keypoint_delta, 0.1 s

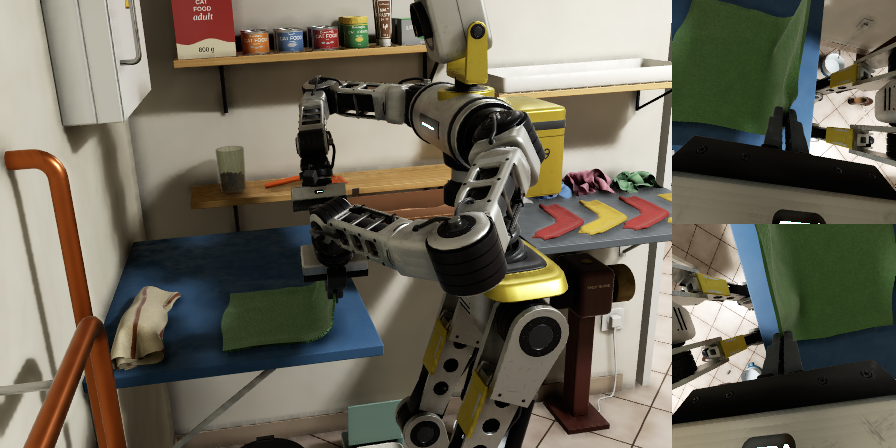R -49 480 1324, 7 94 -33, -99 3 -13, 3. L -28 504 1136, -4 83 56, 100 -2 10, 6. Base. Camera 588, -2 31 95, 100 5 0

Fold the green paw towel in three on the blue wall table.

R502513504515495493506498493 L503513496513495508504498506 B500500500
